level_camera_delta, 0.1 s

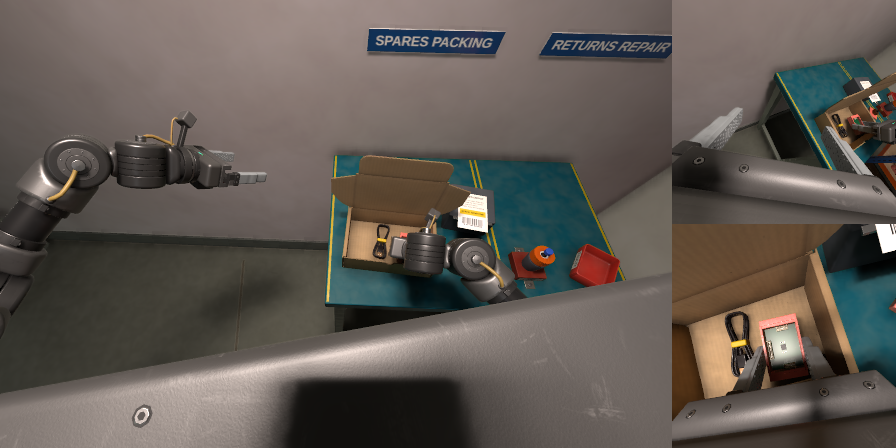R 188 698 317, 10 89 44, 98 0 -21, 49. L -209 514 439, 58 63 51, 75 -17 -64, 110. Base. Camera 742, 0 87 49, 100 0 0

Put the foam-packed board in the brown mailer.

R500520499499500500517 L499500500500500500500 B500500500
